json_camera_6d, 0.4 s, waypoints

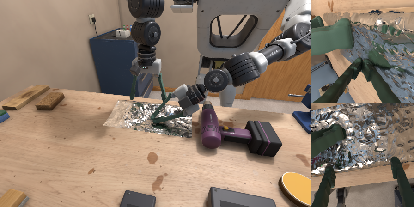R -29 -23 635, 1 83 56, -98 -11 18, 124. L -1 56 579, -80 51 30, 56 83 9, 0. Camera 391, -1 -83 -56
{"right": {"position": [-0.029, -0.023, 0.635], "rotation": [-0.206, 0.547, -0.811, -0.979, -0.108, 0.176], "gripper": 0.124}, "left": {"position": [-0.001, 0.056, 0.579], "rotation": [0.204, -0.244, 0.948, 0.557, 0.825, 0.093], "gripper": 0.000}}

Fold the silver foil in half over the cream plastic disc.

{"right": {"position": [-0.010, -0.001, 0.653], "rotation": [-0.206, 0.542, -0.815, -0.979, -0.104, 0.178], "gripper": 0.124}, "left": {"position": [-0.001, 0.057, 0.579], "rotation": [0.205, -0.242, 0.948, 0.557, 0.825, 0.090], "gripper": 0.000}}
